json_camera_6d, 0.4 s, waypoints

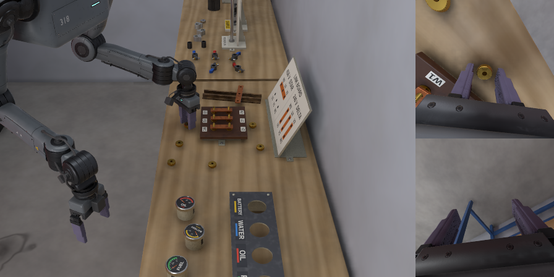R -319 241 1274, 1 81 59, 43 -54 73, 94. L -74 -60 1702, 1 81 59, -61 -46 64, 40. Base. Camera 1775, -1 -81 -59
{"right": {"position": [-0.319, 0.241, 1.274], "rotation": [-0.904, -0.244, 0.351, 0.427, -0.536, 0.728], "gripper": 0.094}, "left": {"position": [-0.074, -0.060, 1.702], "rotation": [-0.792, 0.364, -0.490, -0.611, -0.462, 0.643], "gripper": 0.040}, "base": [0.000, 0.000, 0.000]}

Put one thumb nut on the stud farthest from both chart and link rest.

{"right": {"position": [-0.319, 0.241, 1.274], "rotation": [-0.904, -0.244, 0.351, 0.427, -0.536, 0.728], "gripper": 0.094}, "left": {"position": [-0.074, -0.054, 1.706], "rotation": [-0.792, 0.365, -0.490, -0.611, -0.462, 0.643], "gripper": 0.000}, "base": [0.000, 0.000, 0.000]}
